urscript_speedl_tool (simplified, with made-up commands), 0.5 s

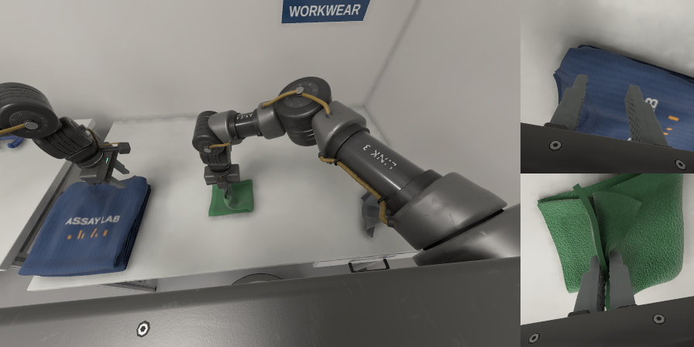R -124 612 356, 0 100 0, 100 0 9, 7. L -443 509 337, -1 99 14, 9 14 -99, 40. Base. Head -5 55. Camera 1450, 0 82 57, 100 0 0

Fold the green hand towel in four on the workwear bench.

right: speedl(in_tool([0.001, -0.055, 0.060, 0.00, 0.00, 0.00]), a=5)
right: rq_move(242)
left: speedl(in_tool([0.000, 0.000, 0.000, 0.00, 0.00, 0.00]), a=5)
left: rq_move(162)
set_base([0.000, 0.000, 0.000])
set_head([0.00, 0.00])
